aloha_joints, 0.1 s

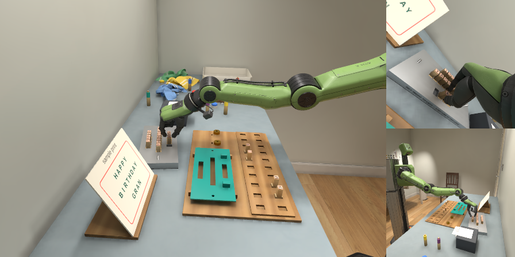R joints 60 28 32 -49 -5, 710 -536 57, 2 -32 -95, 94 -33 13, 7, tips 15 31 125, 15 61 126, 7 45 63, -10 43 56. Torso joints 616. Base. Camera 971 283 482, -36 -83 -42, -92 38 3
[1.055, 0.494, 0.551, -0.857, -0.086, 0.08, 0.015, 0.031, 0.125, 0.015, 0.061, 0.126, 0.007, 0.045, 0.063, -0.010, 0.043, 0.056, 0.616, 0.000, 0.000, 0.000]

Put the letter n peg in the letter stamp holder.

[1.042, 0.507, 0.680, -0.990, -0.042, 0.12, 0.015, 0.029, 0.125, 0.015, 0.066, 0.126, 0.007, 0.043, 0.068, -0.010, 0.042, 0.061, 0.616, 0.000, 0.000, 0.000]
